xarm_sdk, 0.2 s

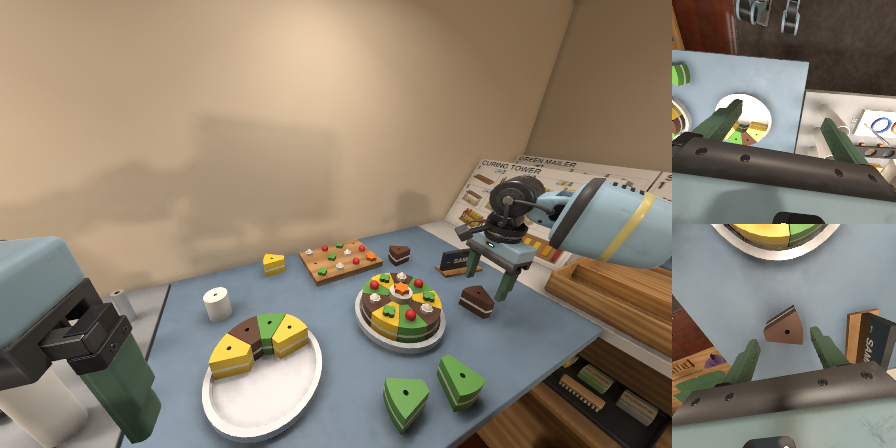R 525 -464 78, 1 0 -100, 100 0 1, 71. L 340 133 244, 0 0 -100, 0 100 0, 110. Base. Head -16 25. Camera 229 -26 416, 87 -25 -42, -28 -96 0
right.set_servo_cartesian([525.0, -463.9, 78.1, 179.4, 0.0, 89.9])
right.set_gripper_position(547)
left.set_servo_cartesian([340.3, 133.5, 244.0, -180.0, 0.0, 180.0])
left.set_gripper_position(850)
base.move(0.0, 0.0, 0.0)
head.move(-16.1, 25.0)

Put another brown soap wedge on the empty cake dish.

right.set_servo_cartesian([524.1, -464.9, 63.0, 179.4, 0.0, 89.9])
head.move(-16.1, 24.9)
